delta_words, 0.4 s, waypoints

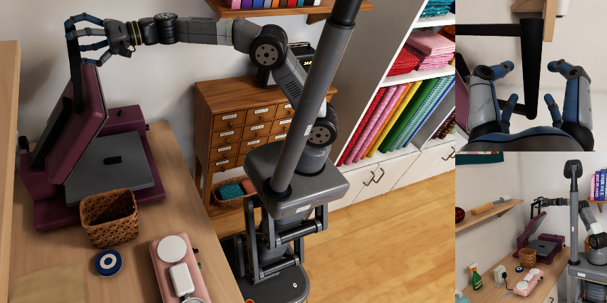R -329 386 704, -92 9 -38, -32 -71 63, 73, tips 0 -44 123, 42 0 123, 0 43 123, -43 0 123. Camera 925, 8 71 70, 99 -12 0

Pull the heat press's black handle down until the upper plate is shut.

R left 9 near 4 tipaway 0 close 15t500508500i492500500m500492500r508500500
